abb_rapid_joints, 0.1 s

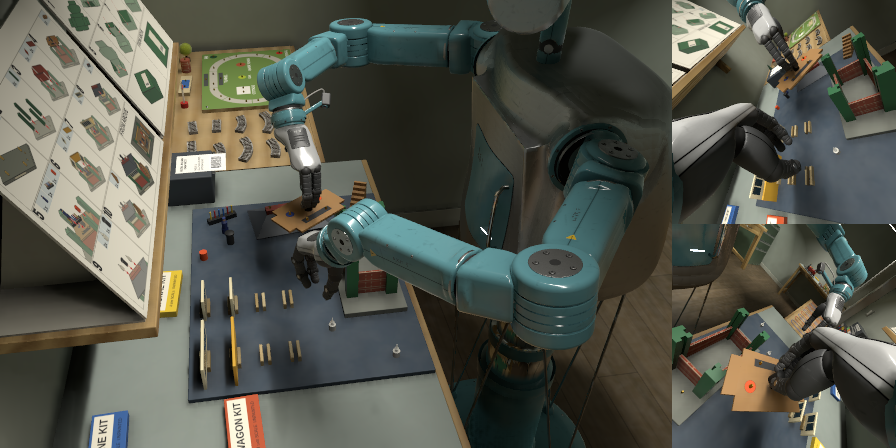R joints 89 35 -80 94 111 -66 -44, 459 -57 185, -1 5 -100, -15 99 5, 7, tips 16 36 124, 21 60 125, 4 57 125. L joints 105 58 -105 114 95 -41 -7, 467 164 162, 3 -5 -100, -50 86 -6, 25, tips 15 -27 124, 22 -67 125, 5 -67 126. Torso joints 327. Base. Camera 562 1007 915, -12 -80 -60, -99 15 -1
T_ROB_R: MoveAbsJ [89.3,34.8,-80.4,94.3,111.3,-65.6,-44.2], vmax, fine, tool0;
T_ROB_R: g_MoveTo 7.4;
T_ROB_R: Set_thumb [15.8,36.1,123.9];
T_ROB_R: Set_index [20.9,60.0,125.2];
T_ROB_R: Set_middle [4.5,57.0,125.3];
T_ROB_L: MoveAbsJ [104.5,58.0,-105.0,114.0,95.2,-40.7,-6.9], vmax, fine, tool0;
T_ROB_L: g_MoveTo 25.1;
T_ROB_L: Set_thumb [15.2,-26.7,124.4];
T_ROB_L: Set_index [21.6,-66.8,125.0];
T_ROB_L: Set_middle [4.6,-66.8,125.6];
Set_torso [326.8];
Set_base [0.0,0.0,0.0];

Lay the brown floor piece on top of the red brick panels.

T_ROB_R: MoveAbsJ [89.3,33.0,-79.5,94.1,114.8,-70.4,-51.0], vmax, fine, tool0;
T_ROB_R: g_MoveTo 0.0;
T_ROB_R: Set_thumb [17.2,48.9,119.7];
T_ROB_R: Set_index [20.2,50.9,122.0];
T_ROB_R: Set_middle [4.8,51.6,123.1];
T_ROB_L: MoveAbsJ [104.5,58.0,-105.0,114.1,95.1,-40.7,-6.9], vmax, fine, tool0;
T_ROB_L: g_MoveTo 25.2;
T_ROB_L: Set_thumb [15.3,-26.5,124.4];
T_ROB_L: Set_index [21.6,-66.9,125.0];
